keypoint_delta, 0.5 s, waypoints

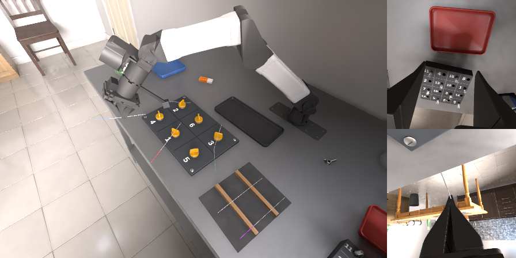R -231 435 438, -63 75 -18, 32 5 -95, 0. L 432 358 77, -4 100 1, 59 4 -81, 75. Camera 496, -1 75 66, 100 1 0

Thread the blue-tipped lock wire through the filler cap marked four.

R519527509514513502514512502 L499500501501500500500500499
